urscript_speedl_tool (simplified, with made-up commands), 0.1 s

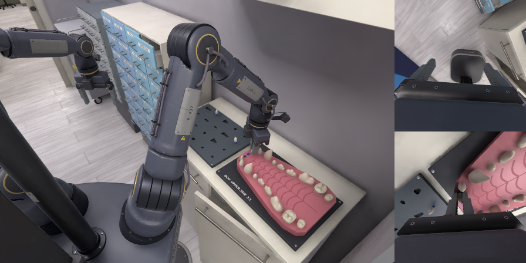R 186 623 591, 0 100 0, 14 0 -99, 10. L -406 500 761, 0 100 0, 99 0 -11, 110. Base. Camera 1454, -3 66 75, 100 4 0

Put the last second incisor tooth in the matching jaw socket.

right: speedl(in_tool([0.000, 0.004, 0.018, 0.00, 0.00, 0.00]), a=5)
right: rq_move(254)
left: speedl(in_tool([0.000, 0.000, 0.000, 0.00, 0.00, 0.00]), a=5)
left: rq_move(0)
set_base([0.000, 0.000, 0.00])
